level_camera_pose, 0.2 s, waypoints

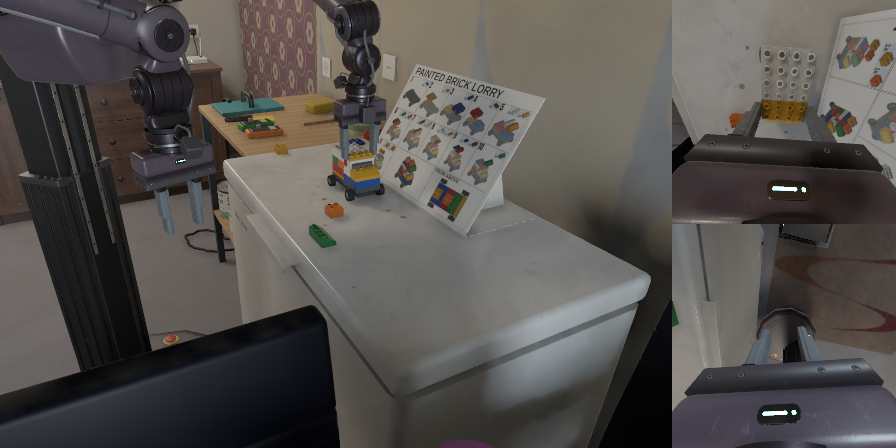R -242 353 689, 0 100 0, -75 0 -67, 38. L 55 372 1080, 0 100 -1, 90 0 43, 63. Base. Camera 475, 0 46 89, 100 0 0
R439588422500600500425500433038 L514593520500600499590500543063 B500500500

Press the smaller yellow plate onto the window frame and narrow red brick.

R440588422500600500426500433038 L514593521500600500591500542051
